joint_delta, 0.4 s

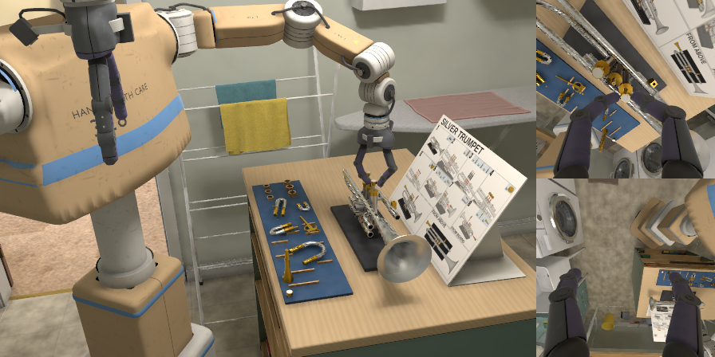R joints 163 27 -124 106 -84 61 27, 297 -259 568, 0 0 -100, -57 82 0, 126, tips 0 -74 146, 0 74 147. L joints 93 42 -122 63 -63 15 -75, 446 450 182, 0 0 -100, 99 -15 0, 17, tips 0 17 145, 0 -16 146. Torso joints 717. Base. Camera 728 -716 784, -40 80 -44, 91 42 -6

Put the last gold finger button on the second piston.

R500500500500500500500500 L516505502512486500502507t500503500i500497500 B500500500
